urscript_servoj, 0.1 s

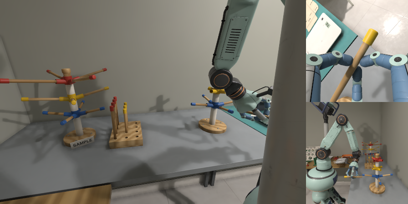R joints -1 24 136 -64 54 -35, 266 -176 158, -20 -73 -65, -17 68 -72, 13, tips 0 -16 132, 11 7 132, -12 7 132. Torso joints 285. Base. Camera -135 335 401, 93 -16 -33, -18 -98 -2
servoj([-0.0243, 0.4232, 2.3741, -1.1206, 0.9473, -0.6060])
rq_move(231)
set_thumb([0.000, -0.016, 0.132])
set_index([0.011, 0.007, 0.132])
set_middle([-0.012, 0.007, 0.132])
set_torso([0.285])
set_base([0.000, 0.000, 0.0000])

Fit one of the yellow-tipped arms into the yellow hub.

servoj([-0.0607, 0.3681, 2.3987, -1.3333, 1.0749, -0.5860])
rq_move(254)
set_thumb([0.000, -0.013, 0.131])
set_index([0.011, 0.005, 0.131])
set_middle([-0.012, 0.005, 0.131])
